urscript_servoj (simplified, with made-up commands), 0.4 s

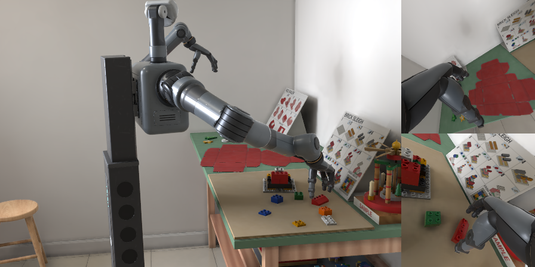R joints 25 73 -52 107 54 -34 21, 563 -291 54, 0 0 -100, 89 45 0, 78, tips 17 -1 124, 28 94 125, 6 94 124, -13 40 67. L joints -28 73 70 126 93 -96 15, 363 486 447, 0 0 -100, -100 0 0, 96, tips 17 13 122, 29 -106 123, 6 -107 125, -18 -107 121. Torso joints 681. Base. Camera -284 -1769 629, 26 94 -21, 96 -27 -3
right: servoj([0.4394, 1.2808, -0.9048, 1.8730, 0.9437, -0.5872, 0.3674])
right: rq_move(47)
right: set_thumb([0.017, -0.001, 0.124])
right: set_index([0.028, 0.094, 0.125])
right: set_middle([0.006, 0.094, 0.124])
right: set_ring([-0.013, 0.040, 0.067])
left: servoj([-0.4932, 1.2667, 1.2220, 2.1974, 1.6216, -1.6834, 0.2638])
left: rq_move(0)
left: set_thumb([0.017, 0.013, 0.122])
left: set_index([0.029, -0.106, 0.123])
left: set_middle([0.006, -0.107, 0.125])
left: set_ring([-0.018, -0.107, 0.121])
set_torso([0.681])
set_base([0.000, 0.000, 0.0000])

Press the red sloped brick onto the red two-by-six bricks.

right: servoj([0.4321, 1.2735, -0.9083, 1.8590, 0.9398, -0.5756, 0.3587])
right: set_middle([0.006, 0.095, 0.124])
right: set_ring([-0.013, 0.041, 0.067])
set_base([0.000, 0.000, 0.0002])
